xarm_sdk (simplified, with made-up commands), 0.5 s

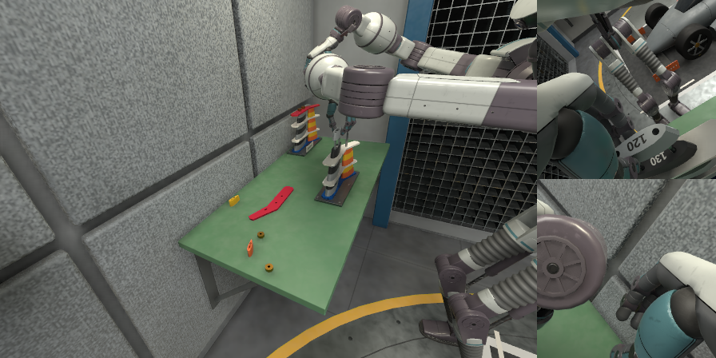R 713 -358 1266, 0 0 -100, 98 18 0, 30, tips 21 33 153, 33 83 155, 9 83 154. L 608 -210 1084, 5 -3 -100, 97 -23 6, 14, tips 22 -43 152, 34 -78 154, 9 -75 154. Base. Camera 579 820 1422, 29 -82 -49, -95 -29 -8
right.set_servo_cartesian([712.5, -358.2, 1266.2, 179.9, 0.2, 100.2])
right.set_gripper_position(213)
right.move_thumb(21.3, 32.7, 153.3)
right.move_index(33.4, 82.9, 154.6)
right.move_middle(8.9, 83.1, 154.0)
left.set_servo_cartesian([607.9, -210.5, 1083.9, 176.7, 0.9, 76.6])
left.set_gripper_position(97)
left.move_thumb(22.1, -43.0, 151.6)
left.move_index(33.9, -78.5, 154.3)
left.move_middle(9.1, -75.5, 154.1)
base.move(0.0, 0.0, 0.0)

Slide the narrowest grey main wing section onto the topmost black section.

right.set_servo_cartesian([712.6, -358.1, 1266.1, 179.9, 0.0, 100.2])
right.move_thumb(21.4, 32.6, 153.3)
right.move_index(33.4, 82.8, 154.5)
right.move_middle(8.9, 83.0, 154.0)
left.set_servo_cartesian([608.1, -210.7, 1070.9, 176.7, 0.9, 76.6])
left.set_gripper_position(0)
left.move_thumb(24.5, -72.1, 139.5)
left.move_index(31.5, -60.6, 148.2)
left.move_middle(7.8, -59.0, 146.5)
